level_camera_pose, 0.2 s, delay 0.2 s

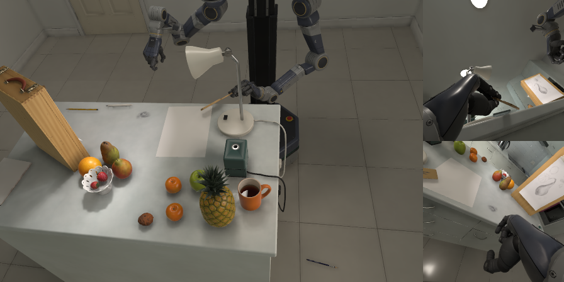R -373 945 1300, 0 100 0, -40 0 -92, 27, tips 16 18 107, 16 76 108, 6 43 74, -10 40 66, -21 39 60. L -32 1031 1147, -84 0 -54, 0 100 0, 0, tips 16 -45 123, 27 -54 127, 6 -44 122, -10 -43 56, -22 -41 51. Camera 1955, -10 76 64, 99 13 0
R407736575500600500460500408027t500500500i500500500m500500500r500500500l500500500 L492758537416500446500600500000t500500500i500500500m500500500r500500500l500500500

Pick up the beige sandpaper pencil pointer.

Ri500499500 L492760537t500487495i494514495m500502499l501501501
